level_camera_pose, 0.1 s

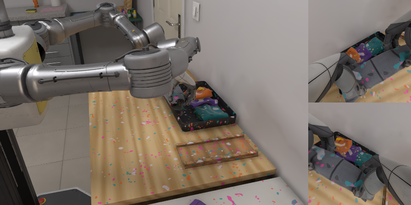R 73 524 943, -32 94 9, 93 30 21, 37, tips 14 25 134, 25 78 136, 7 79 136, -11 72 131. L 41 524 1079, -25 94 -21, -93 -29 -21, 40, tips 14 -23 134, 25 -78 135, 6 -79 136, -12 -80 131. Base. Camera 1427, -2 49 87, 100 4 0
R518631486468594509593530521037t500500500i500500500m500500500r500500500 L510631520475594479407471479040t500500500i500500500m500500500r500500500 B500500500

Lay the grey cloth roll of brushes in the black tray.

R519633486468594509593529521022t502519495i499487497m500493498 L511633520475595479407471479025t501482496i499509498m500506498r500503499
